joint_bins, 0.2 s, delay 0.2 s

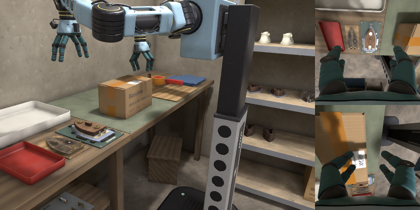R joints 75 19 -80 104 84 -98 -96, 372 0 234, -12 0 -99, -99 0 12, 61, tips 19 -39 131, 19 38 131, -19 38 131, -19 -38 131. L joints 69 72 -53 100 86 -108 117, 453 394 330, 0 0 -100, 2 -100 0, 112, tips 19 65 131, 19 -66 131, -19 -65 131, -19 66 131. Torso joints 798. Base. Camera -299 1062 472, 45 -83 -33, -87 -49 3

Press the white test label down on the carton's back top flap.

132 144 133 135 129 124 119 142 128 128 128 128 128 128 128 128 128 128 128 128 128 128 128 128 128 128 128 255 128 128 128 128 128 128 128 128 128 128 128 128 128 128 128 128
